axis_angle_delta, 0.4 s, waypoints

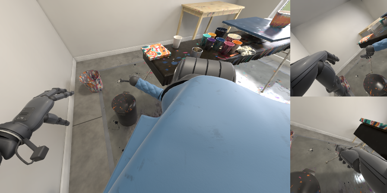R 492 -594 563, 24 -9 -97, 19 -97 14, 0, tips 67 95 79, 27 81 105, 6 85 111, -16 79 105. L 514 -128 855, 20 -49 -85, -36 77 -52, 96, tips 17 13 122, 29 -106 123, 6 -107 125, -18 -107 121. Camera 160 -70 1181, 24 -56 -79, -92 -39 0

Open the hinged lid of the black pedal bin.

right position: -0.1 0.0 -10.4; rotation: 0.48 0.85 0.19 0.4; thumb: -0.1 0.1 0.0; index: 0.0 0.1 0.0; middle: 0.0 0.0 0.0; ring: 0.0 0.0 0.0
left position: 0.2 0.0 -10.4; rotation: -0.23 0.97 -0.01 0.6
